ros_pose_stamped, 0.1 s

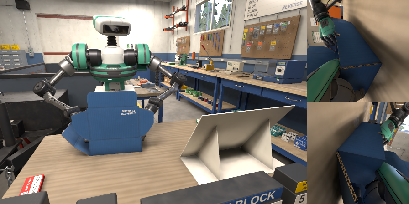R 510 -118 839, 85 3 -53, 2 100 8, 0, tips 19 37 107, 20 51 108, 7 45 62, -11 43 56, -22 42 51. L 503 108 831, 70 -3 -71, 5 100 1, 10, tips 15 -35 124, 21 -59 125, 4 -60 125, -13 -60 121, -27 -65 109. Base. Camera 1259 0 1252, -93 22 -29, 23 97 0
right_pose: {position: {x: 0.5100, y: -0.1181, z: 0.8393}, orientation: {x: 0.026, y: 0.874, z: 0.029, w: 0.484}}
right_gripper: {position: 0.0000}
right_thumb: {thumb_x: 0.0189, thumb_y: 0.0374, thumb_z: 0.1069}
right_index: {index_x: 0.0201, index_y: 0.0508, index_z: 0.1081}
right_middle: {middle_x: 0.0066, middle_y: 0.0453, middle_z: 0.0622}
right_ring: {ring_x: -0.0105, ring_y: 0.0430, ring_z: 0.0557}
right_little: {little_x: -0.0220, little_y: 0.0417, little_z: 0.0505}
left_pose: {position: {x: 0.5029, y: 0.1083, z: 0.8308}, orientation: {x: 0.025, y: 0.924, z: -0.006, w: 0.381}}
left_gripper: {position: 0.0095}
left_thumb: {thumb_x: 0.0152, thumb_y: -0.0348, thumb_z: 0.1240}
left_index: {index_x: 0.0211, index_y: -0.0590, index_z: 0.1250}
left_middle: {middle_x: 0.0041, middle_y: -0.0597, middle_z: 0.1247}
left_ring: {ring_x: -0.0127, ring_y: -0.0598, ring_z: 0.1211}
left_little: {little_x: -0.0272, little_y: -0.0648, little_z: 0.1092}
base: {forward: 0.0000, left: 0.0000, turn_left: 0.000}

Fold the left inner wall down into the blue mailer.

right_pose: {position: {x: 0.5091, y: -0.1197, z: 0.8318}, orientation: {x: 0.021, y: 0.868, z: 0.028, w: 0.495}}
right_gripper: {position: 0.0002}
right_thumb: {thumb_x: 0.0217, thumb_y: 0.0504, thumb_z: 0.0989}
right_index: {index_x: 0.0220, index_y: 0.0394, index_z: 0.0996}
right_middle: {middle_x: 0.0066, middle_y: 0.0452, middle_z: 0.0624}
right_ring: {ring_x: -0.0103, ring_y: 0.0428, ring_z: 0.0557}
right_little: {little_x: -0.0215, little_y: 0.0417, little_z: 0.0505}
left_pose: {position: {x: 0.5013, y: 0.1096, z: 0.8524}, orientation: {x: 0.025, y: 0.942, z: -0.009, w: 0.335}}
left_gripper: {position: 0.0133}
left_thumb: {thumb_x: 0.0152, thumb_y: -0.0334, thumb_z: 0.1240}
left_index: {index_x: 0.0211, index_y: -0.0610, index_z: 0.1250}
left_middle: {middle_x: 0.0041, middle_y: -0.0627, middle_z: 0.1247}
left_ring: {ring_x: -0.0127, ring_y: -0.0620, ring_z: 0.1212}
left_little: {little_x: -0.0272, little_y: -0.0671, little_z: 0.1092}
base: {forward: 0.0000, left: 0.0001, turn_left: 0.000}
